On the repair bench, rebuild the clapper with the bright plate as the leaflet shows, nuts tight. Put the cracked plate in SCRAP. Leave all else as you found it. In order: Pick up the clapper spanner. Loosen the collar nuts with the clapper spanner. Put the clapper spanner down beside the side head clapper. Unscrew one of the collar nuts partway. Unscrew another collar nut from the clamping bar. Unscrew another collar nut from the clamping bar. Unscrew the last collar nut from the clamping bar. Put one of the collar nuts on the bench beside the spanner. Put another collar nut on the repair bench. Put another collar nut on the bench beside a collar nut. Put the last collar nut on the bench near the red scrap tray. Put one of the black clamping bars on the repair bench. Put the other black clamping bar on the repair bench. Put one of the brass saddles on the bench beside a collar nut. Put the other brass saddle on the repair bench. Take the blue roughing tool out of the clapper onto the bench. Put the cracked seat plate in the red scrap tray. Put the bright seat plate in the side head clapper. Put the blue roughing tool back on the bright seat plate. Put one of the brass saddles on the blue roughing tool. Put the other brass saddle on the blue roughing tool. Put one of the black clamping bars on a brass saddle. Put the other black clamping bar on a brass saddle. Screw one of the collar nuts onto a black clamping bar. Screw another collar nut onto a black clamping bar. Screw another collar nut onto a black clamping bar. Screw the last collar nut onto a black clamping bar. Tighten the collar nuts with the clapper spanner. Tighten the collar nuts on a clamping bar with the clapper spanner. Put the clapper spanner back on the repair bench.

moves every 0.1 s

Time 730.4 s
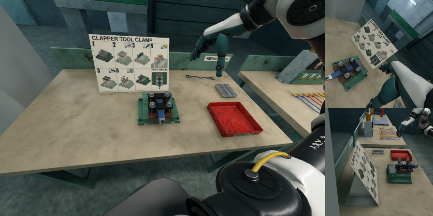C548 R540538332500600500446500584096t515488623i521606624m504606625r487607622l472604602e614535282

R498497499
R498493499e500497499
R499485498e503482491
R499477498501500500500e505465483
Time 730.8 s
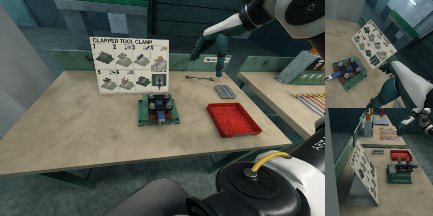C547 R540538333500600500446500584096t515488623i521606624m504606625r487607622l472604602e614534281

R498474498e504459482
R497479499e502464486
R496488501e500478495
R496497502499500500500e500495501
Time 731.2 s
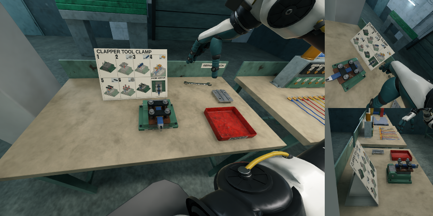C546 R537540336500600501446500584096t515488623i521606624m504606625r487607622l472604602e613527278

Re500502503
hold
hold
R498496498
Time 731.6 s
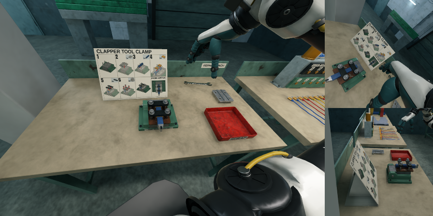C546 R537540336500600500446500584096t515488623i521606624m504606625r487607622l472604602e613526277

B499499501
B497493503
B494484507
B491475511
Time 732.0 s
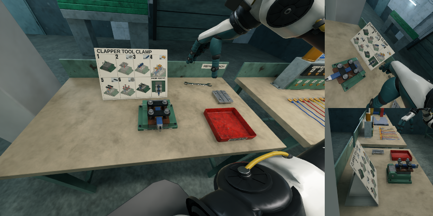C546 R538540336500600500446500584096t515488623i521606624m504606625r487607622l472604602e614526277

B489469514
B487464516
B487462517
B487464517
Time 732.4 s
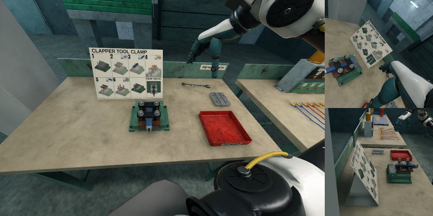C546 R537540336500600500446500584096t515488623i521606624m504606625r487607622l472604602e611527277

B488468516
B490474512
B494482508
B497492504
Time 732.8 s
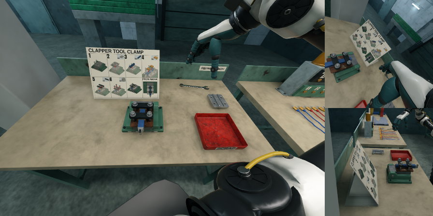C546 R537540336500600500446500584096t515488623i521606624m504606625r487607622l472604602e611525276

hold
hold
hold
hold
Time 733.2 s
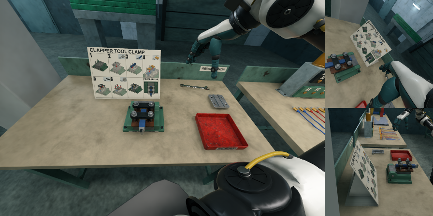C546 R537540336500600500446500584096t515488623i521606624m504606625r487607622l472604602e614526277

hold
hold
hold
hold
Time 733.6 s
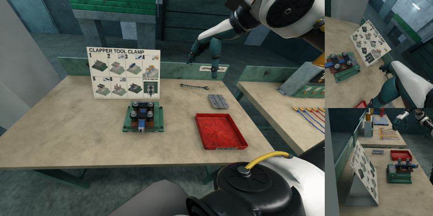C546 R537540336500600500446500584096t515488623i521606624m504606625r487607622l472604602e613526277

hold
R498499501499499500500
R497502502498497499500
R496505503496494499500
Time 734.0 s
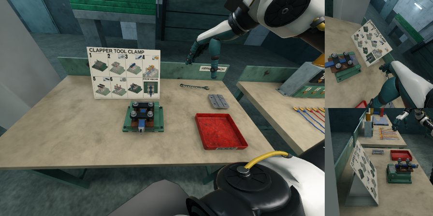C546 R537541336501600498444502583096t515488623i521606624m504606625r487607622l472604602e613526277

R495507505495492499500
R494510507494490499500
R493512509494489499500
R492513511494488500500
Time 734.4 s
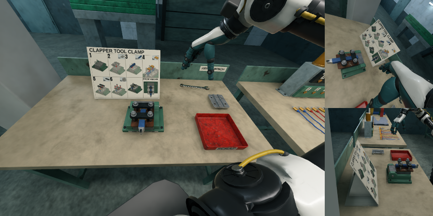C546 R536545339503600491434509575096t515488623i521606624m504606625r487607622l472604602e610519276

R491514513495488502500
R491515516496488503500
R490515519497488503500
R490514522499489503500
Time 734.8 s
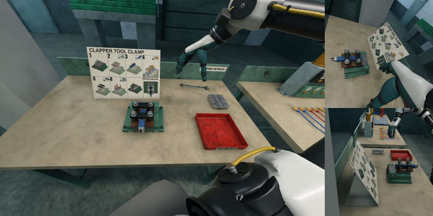C546 R532553346502599484421511561096t515488623i521606624m504606625r487607622l472604602e604510278

R489514524501491503500
R489515526503492504500
R489515528505493503500
R490514528507494502500
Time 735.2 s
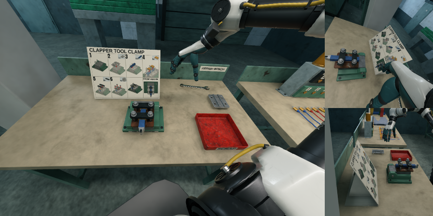C546 R529559355499599487415506553096t515488623i521606624m504606625r487607622l472604602e594500284

R490513527507495501500
R491512524507496501500
R493510521507496500500
R495508516506497500500
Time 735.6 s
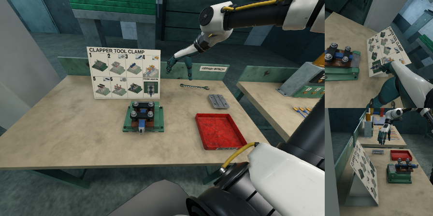C546 R525565366499600497412501547096t515488623i521606624m504606625r487607622l472604602e584496289

R496505512505498500500
R497503507
R498500502502500500500
hold
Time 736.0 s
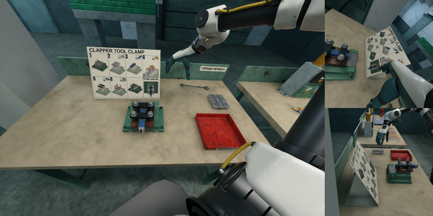C546 R524567369499600500411499546096t515488623i521606624m504606625r487607622l472604602e581495291

hold
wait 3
R500498498
R500497497
hold
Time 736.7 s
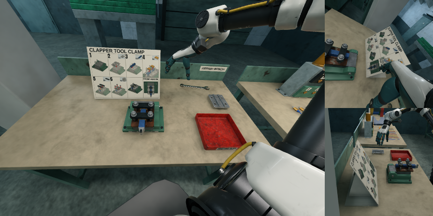C546 R525566369499600501411499546096t515488623i521606624m504606625r487607622l472604602e581495291

hold
R499498498
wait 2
Rm500498500
Ri498500500m500481499r500489501l500498501
Ri496500500m500456485r500458494l502476507
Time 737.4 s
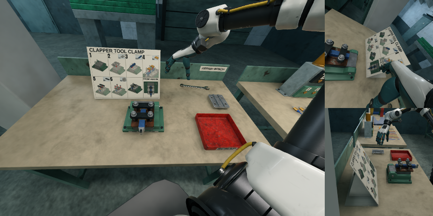C546 R524566369499600501411499546096t515488623i521606624m504600625r488604622l472604603e581495291

Ri495500500m502445462r502437467l506446496
Rm502460457r503450448l507439468
Ri498500500m502483470l505462455
Rl501489465
